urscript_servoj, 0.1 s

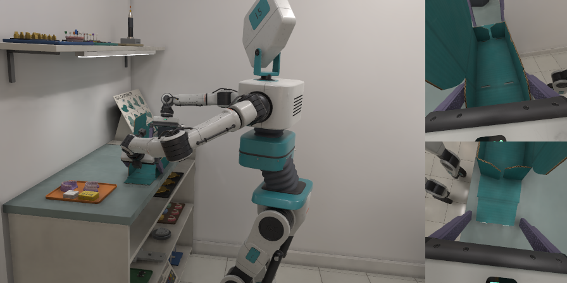R joints 81 14 -81 31 -80 87 -92, 618 -145 24, -10 33 -94, 96 29 0, 128. L joints 55 58 -70 90 -61 48 -66, 522 164 21, 22 -76 -61, -96 -27 0, 120. Torso joints 363. Base. Camera -356 1538 547, 38 -90 -24, -92 -40 4
servoj([1.4111, 0.2387, -1.4095, 0.5335, -1.4035, 1.5098, -1.6042]) # right
rq_move(1) # right
servoj([0.9657, 1.0060, -1.2290, 1.5662, -1.0604, 0.8320, -1.1606]) # left
rq_move(15) # left
set_torso([0.363])
set_base([0.000, 0.000, 0.0000])

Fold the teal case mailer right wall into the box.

servoj([1.3966, 0.2379, -1.4106, 0.5286, -1.4059, 1.4931, -1.6081]) # right
servoj([0.9671, 1.0021, -1.2314, 1.5610, -1.0630, 0.8340, -1.1561]) # left
rq_move(20) # left
set_base([0.000, 0.000, 0.0001])
